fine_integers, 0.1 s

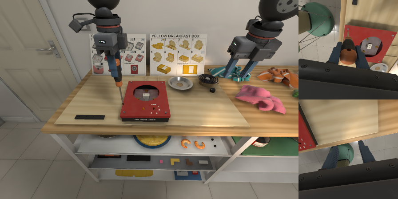R 528 -301 264, 14 0 -99, 0 -100 0, 50. L 515 118 283, 0 2 -100, 100 -9 0, 32. Base. Camera 143 -1 476, 75 1 -66, 2 -100 0
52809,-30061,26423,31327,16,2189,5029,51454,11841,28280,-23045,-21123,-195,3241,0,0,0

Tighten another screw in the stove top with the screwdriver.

52812,-30048,26424,31324,17,2187,5029,51465,11827,26724,-23042,-21119,-191,2279,-8,-10,-2
